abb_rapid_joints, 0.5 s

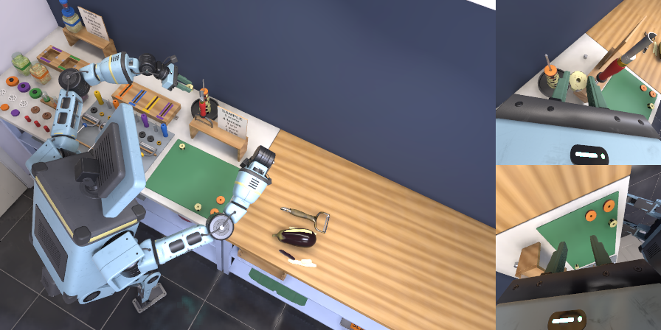R joints 114 21 -62 48 92 -115 -75, 611 -204 180, -26 26 -93, -94 -30 18, 44. L joints 141 51 -104 83 -69 48 -8, 675 262 289, 60 -47 -65, -60 -80 1, 32. Torso joints 412. Base. Camera 100 -737 1612, 35 34 -87, 77 -64 5
T_ROB_R: MoveAbsJ [113.9,21.2,-61.9,48.1,91.7,-115.0,-74.6], vmax, fine, tool0;
T_ROB_R: g_MoveTo 44.1;
T_ROB_L: MoveAbsJ [141.2,50.9,-104.1,83.2,-68.6,48.0,-7.5], vmax, fine, tool0;
T_ROB_L: g_MoveTo 31.8;
Set_torso [411.8];
Set_base [0.0,0.0,0.0];

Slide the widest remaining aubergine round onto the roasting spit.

T_ROB_R: MoveAbsJ [113.9,21.3,-61.9,48.3,91.7,-115.0,-74.4], vmax, fine, tool0;
T_ROB_L: MoveAbsJ [131.7,37.3,-97.5,52.1,-60.8,53.2,-26.7], vmax, fine, tool0;
T_ROB_L: g_MoveTo 26.4;
